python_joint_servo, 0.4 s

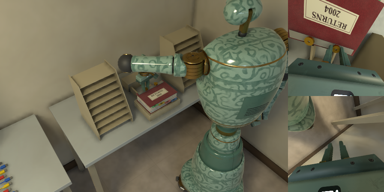R joints 13 34 -112 65 -29 -59 -111, 134 -280 592, 52 1 -85, 85 1 52, 22. L joints 92 62 -123 103 -117 67 -134, 402 360 916, 0 0 -100, -36 93 0, 22. Torso joints 424. Base. Camera -808 738 2041, 70 -21 -69, -34 -94 -6
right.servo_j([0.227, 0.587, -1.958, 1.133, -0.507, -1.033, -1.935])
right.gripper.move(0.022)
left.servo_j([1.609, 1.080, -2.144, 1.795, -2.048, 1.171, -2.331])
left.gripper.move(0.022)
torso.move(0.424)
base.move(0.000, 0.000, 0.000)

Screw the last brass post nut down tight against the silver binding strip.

left.servo_j([1.608, 1.082, -2.144, 1.796, -2.049, 1.171, -2.321])
left.gripper.move(0.040)
